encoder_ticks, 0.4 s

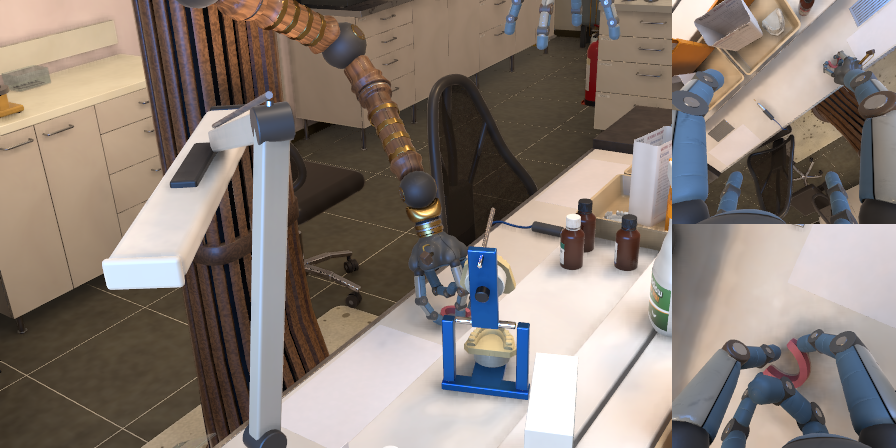R joints -81 64 135 95 136 29 -17, 554 -75 953, 38 -19 -91, -81 41 -42, 0, tips 0 -19 179, 37 0 180, 0 -26 113, -45 0 181. L joints 44 108 -92 101 -72 85 -34, 684 190 1523, 0 0 -100, 0 -100 0, 195, tips 0 110 179, 110 0 179, 0 -110 179, -110 0 179. Torso joints 719. Camera 1219 -1472 1892, -51 75 -42, 84 53 -8
1126,2779,3579,3126,3601,2381,1850,0,0,-19,179,37,0,180,0,-26,113,-45,0,181,2548,3281,999,3199,1223,3010,1662,195,0,110,179,110,0,179,0,-110,179,-110,0,179,719

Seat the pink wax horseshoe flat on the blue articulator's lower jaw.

1130,2782,3581,3124,3590,2376,1853,0,0,-19,179,27,0,176,0,-26,114,-42,1,180,2548,3281,999,3199,1223,3010,1661,195,0,110,179,110,0,179,0,-110,179,-110,0,179,719
